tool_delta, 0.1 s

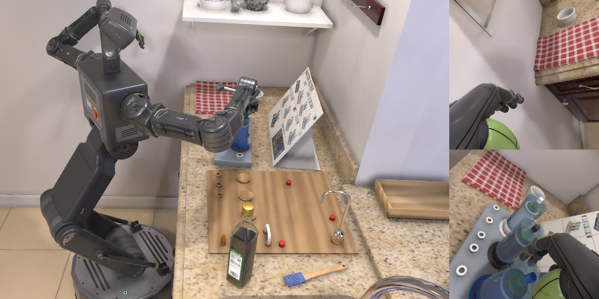R 130 859 1458, 0 100 0, 20 0 98, 66, tips 15 6 125, 24 87 126, 6 87 125, -10 40 66, -21 39 59. L -389 771 1907, 1 100 0, -83 0 -55, 96, tips 15 12 123, 21 -106 124, 4 -106 125, -13 -107 122, -28 -104 102. Base. Camera 1022, 4 57 82, 100 -7 0

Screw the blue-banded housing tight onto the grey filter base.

R500499501500500453499t500500500i500500500r500500500l500500500 L500500500500500500500 B500500500
